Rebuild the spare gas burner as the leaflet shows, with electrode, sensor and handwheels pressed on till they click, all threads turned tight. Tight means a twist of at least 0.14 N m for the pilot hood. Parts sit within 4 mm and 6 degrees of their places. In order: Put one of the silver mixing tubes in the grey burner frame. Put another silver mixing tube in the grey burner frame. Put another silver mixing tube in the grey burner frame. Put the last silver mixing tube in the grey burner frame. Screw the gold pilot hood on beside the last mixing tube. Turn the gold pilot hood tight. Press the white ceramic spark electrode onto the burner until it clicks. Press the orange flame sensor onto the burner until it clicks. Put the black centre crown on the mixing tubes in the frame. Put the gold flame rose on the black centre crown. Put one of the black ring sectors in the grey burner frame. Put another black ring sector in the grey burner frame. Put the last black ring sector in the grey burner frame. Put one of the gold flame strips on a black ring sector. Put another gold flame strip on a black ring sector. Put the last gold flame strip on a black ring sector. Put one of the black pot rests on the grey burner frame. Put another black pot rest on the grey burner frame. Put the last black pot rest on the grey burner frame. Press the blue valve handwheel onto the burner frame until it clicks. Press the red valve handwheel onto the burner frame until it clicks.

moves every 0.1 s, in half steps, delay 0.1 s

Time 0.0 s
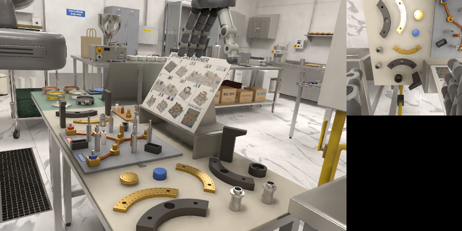C515 R523504436500600500451500587152t500408676i530590678m500590678r470590678e440382427

hold
R500504500
R500518500e500518500
R500534500e498536499
R500546500e500544500
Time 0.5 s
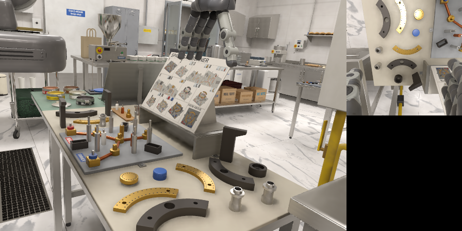C515 R523508436500600500451500587152t500408676i530590678m500590678r470590678e440386427

R500550500e503544502
R500550500e503544502
R500544500e500542500
R500538500e498540499
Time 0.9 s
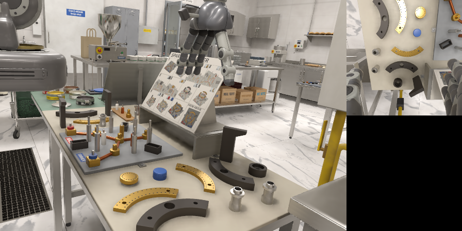C515 R523520436500600500451500587152t500408676i530590678m500590678r470590678e441396428

R498532499e497538498
R500520500e493530496
hold
hold
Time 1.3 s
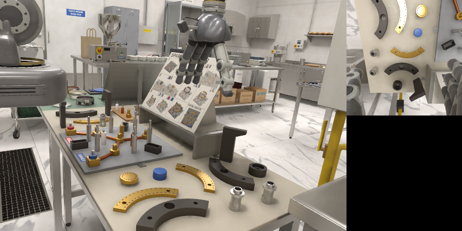C515 R523524436500600500451500587152t500408676i530590678m500590678r470590678e439402427

hold
hold
hold
R506514490t500507500i500493500m500493500r500493500
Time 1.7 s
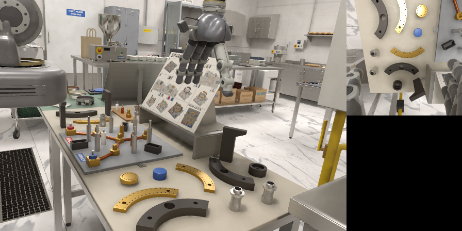C515 R523524436500600500451500587152t500408676i530590678m500590678r470590678e440402427

R515528481499502502500t500512500i500488500m500488500r500488500
R527548470500510504500i500489500m500489500r500489500
R536566459501516506500t500509499i500490499m500490499r500490499
R540578449500518507500t500507499i500489499m500489499r500489499
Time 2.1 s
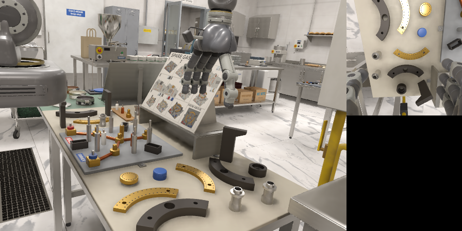C515 R530536428496600500459498591131t500421676i530575678m500575678r470575678e451407429

R541578448500518507500t500507500i500489500m500489500r500489500
R541580448501520506500t500507500i500488500m500488500r500488500
R544580447501520506500t500507500i500487500m500487500r500487500
R544580447501520506500t500508500i500488500m500488500r500488500e578566493
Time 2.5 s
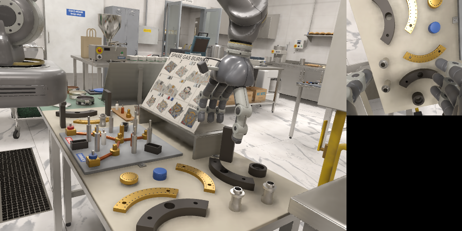C515 R538552417490600501472496596111t500428676i530562678m500562678r470562678e469420428

R542582449501520506500t500508499i500488500m500488500r500488500
R538578453501518506500t500509499i500488500m500488500r500488500
R534572455500516504500t500510500i500488500m500488500r500488500
R524558470t500511500i500488500m500488500r500488500
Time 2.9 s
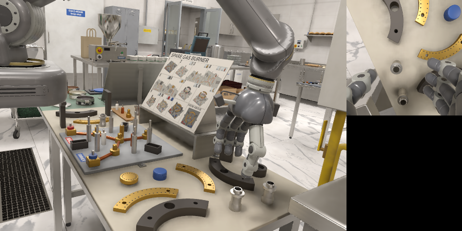C515 R546569406485599503486494599087t500437676i530548678m500548678r470548678e485436425

R513540487501502498500t500512500i500488500m500488500r500488500
R505518496t500511500i500495500m500495500r500495500
Rt500511500i500495500m500495500r500495500
Rt500512500
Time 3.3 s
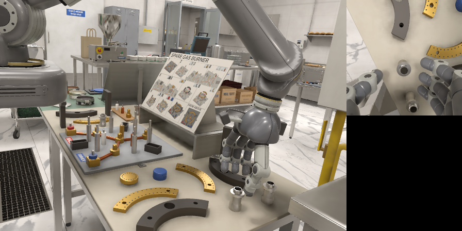C515 R548575404485599504487494599065t500449676i530538678m500538678r470538678e488440423

Rt500512500
Rt500504500i500497500m500497500r500497500
Rt500513497i500492498m500492498r500492498
Rt500501500i500499500m500499500r500499500
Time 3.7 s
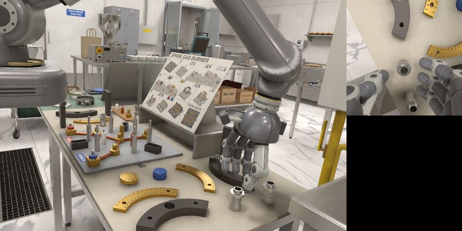C515 R548575405486599504487494599047t500462675i530532677m500532677r470532677e488440423

R498508499t500512498i500496499m500496499r500496499
R497520501t500499501i500504501m500504501r500504501
R499534502
R499546502
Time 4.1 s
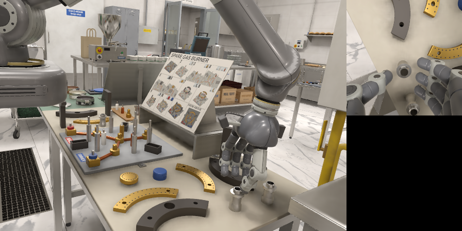C515 R548579405485599504487494599046t500464675i530534678m500534678r470534678e490442423

R500542500
R500530500
R500516500
hold
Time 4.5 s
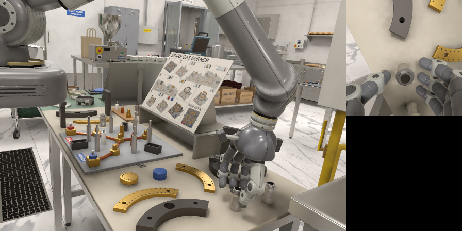C515 R548586405485599504487494599049t500463676i530535678m500535678r470535678e492447422

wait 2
Rt500502500i500498500m500498500r500498500
Rt500511500i500489500m500489500r500489500
Rt500512500i500488500m500488500r500488500
Rt500501500i500499500m500499500r500499500
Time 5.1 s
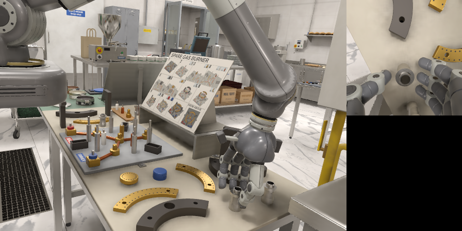C515 R548586405486599504487494599039t500467676i530530678m500530678r470530678e492447422

Rt500503499i500499499m500499499r500499499
Rt500506498i500499499m500498499r500499499
Rt500513497i500493499m500492499r500493499
Rt500511497m500493499
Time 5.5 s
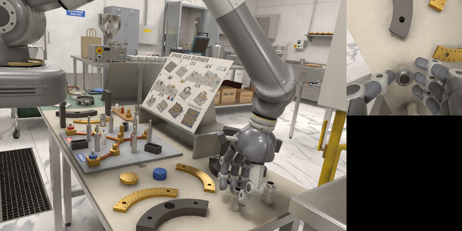C515 R548586405486599504487494599032t500472675i530527677m500528678r470527677e492447422

Rt500508498m500492498
R498490503t500507498i500497499m500490497r500497499
R491474506m500489497e487480513
R470466521
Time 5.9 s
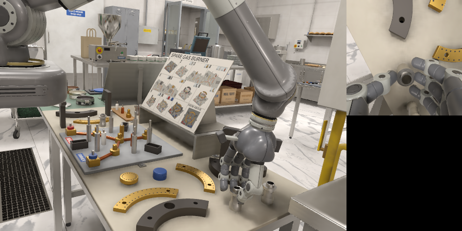C515 R547585405486599504487494599030t500475675i530521677m500528678r470521677e491444423

R441466540i500499500r500499500
R424468551
R415472557
R414476559
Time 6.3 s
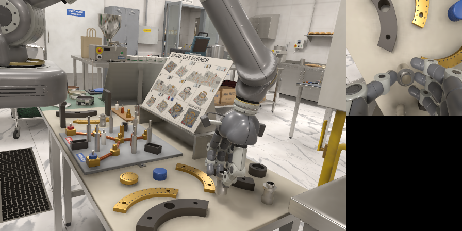C515 R534578414486599504487494599030t500475675i530520676m500528678r470520676e481431429

R414478559e448452533
R414476559
R414476559
R414476559
